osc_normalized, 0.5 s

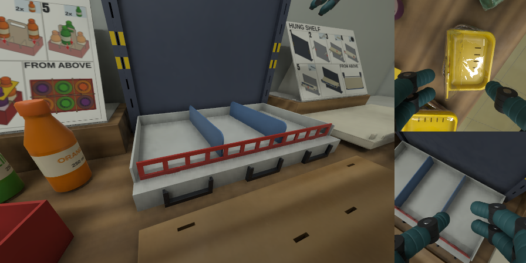R 433 -370 291, 46 32 -83, 57 -82 0, 23, tips 0 -20 145, 12 19 146, -12 20 146. L 271 624 153, -11 -7 -99, -87 -48 13, 56, tips 0 37 145, 12 -36 147, -12 -36 147. Base. Head -19 26. Camera 189 -29 173, 85 -29 -44, -32 -95 0

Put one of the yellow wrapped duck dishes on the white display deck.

[0.000, 0.000, 0.000, 0.000, 0.000, 0.000, 0.63, 0.000, 0.000, 0.000, 0.000, 0.000, 0.000, 0.000, 0.000, 0.000, 0.002, 0.028, -0.306, 0.003, 0.014, 0.000, 0.12, 0.000, 0.000, 0.000, 0.000, 0.000, 0.000, 0.000, 0.000, 0.000, 0.000, 0.000, 0.000, 0.000, 0.000]
